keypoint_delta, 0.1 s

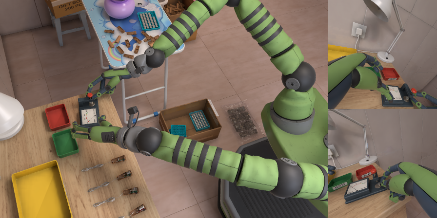R -161 1036 709, -34 69 -64, -93 -16 33, 0, tips 24 83 133, 24 99 145, 5 30 67. L -164 959 583, -32 62 72, 93 7 35, 77, tips 20 -18 147, 23 -110 144, 6 -110 144. Camera 1042, 5 83 55, 100 -6 0

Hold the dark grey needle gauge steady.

R502500494t500500500i500500500m500500501 L500500500496499499504500502t500500500
